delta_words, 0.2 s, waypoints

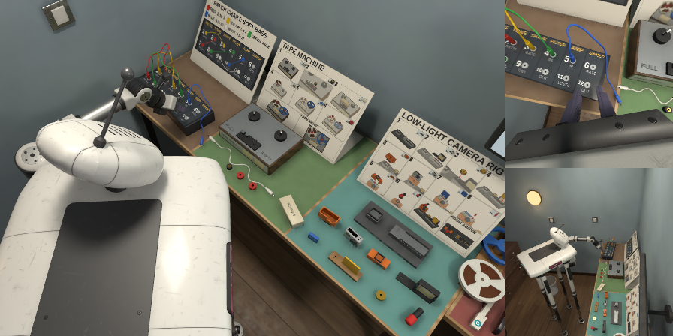R -293 992 978, 35 82 45, 90 -17 -39, 28. Base. Camera 1129, -1 82 58, 100 1 0

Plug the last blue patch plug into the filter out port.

R right 37 down 10 near 33 tipnear 22 ccw 13 tipleft 8 B500500500
